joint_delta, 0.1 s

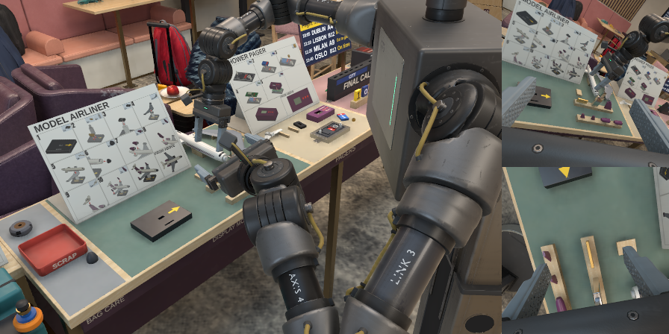R joints 95 49 -112 100 -59 1 -90, 547 -329 167, 14 17 -97, 77 -64 0, 84. L joints 35 42 -42 142 -34 -32 -88, 440 55 346, 51 -84 -19, -78 -55 30, 110. Torso joints 879. Base. Camera 319 826 787, 8 -85 -52, -100 -7 -3

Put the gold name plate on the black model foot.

R446490493470543474474460 B500500500
